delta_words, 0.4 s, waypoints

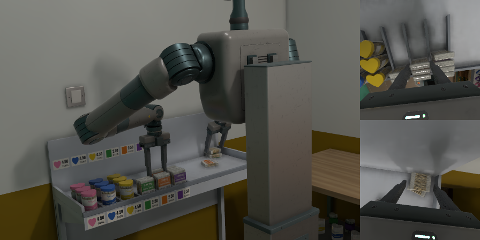R 153 577 2194, -20 90 38, 82 -6 57, 94. L -131 551 1739, -1 100 0, 81 0 58, 66. Base. Camera 630, -1 19 98, 100 5 0

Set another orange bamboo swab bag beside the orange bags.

R left 1 down 7 away 3 tipaway 0 close 8 L right 3 down 12 near 5 tipaway 0 close 2 B500500500
